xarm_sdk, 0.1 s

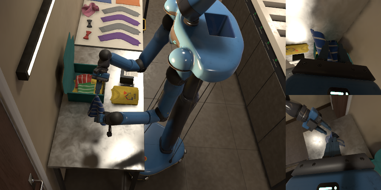R 493 134 374, 14 65 -74, 98 -20 0, 2. L 475 251 238, 47 -41 -79, 89 20 42, 30. Base. Camera 388 1124 1653, -11 -61 -79, -99 0 13
right.set_servo_cartesian([493.3, 134.4, 374.0, 179.8, -41.9, 78.4])
right.set_gripper_position(16)
left.set_servo_cartesian([475.1, 251.3, 238.3, 151.8, 26.7, 88.9])
left.set_gripper_position(274)
base.move(0.0, 0.0, 0.0)

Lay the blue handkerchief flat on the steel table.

right.set_gripper_position(0)
base.move(0.0, -0.1, 0.0)
